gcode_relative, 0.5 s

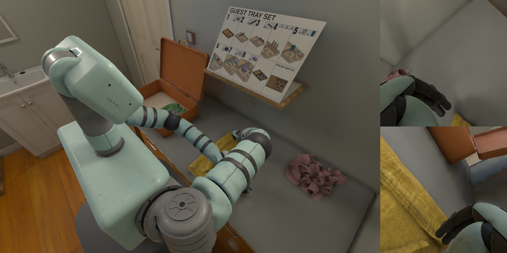R 587 3 42, 28 0 -96, 23 97 7, 25, tips 13 21 105, 17 58 106, 3 58 105. L 367 -184 37, 0 1 -100, -46 89 1, 30, tips 13 -18 105, 18 -60 105, 4 -60 106. Base. Camera 5 -332 836, 42 55 -72, 75 -66 -7

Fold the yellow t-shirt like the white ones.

T1 G91 G1 X-3.6 Y2.3 Z-22.0 A0.0 B0.0 C0.0 S25.2
T2 G91 G1 X-0.7 Y-0.3 Z-22.9 A-0.4 B0.0 C0.0 S29.3
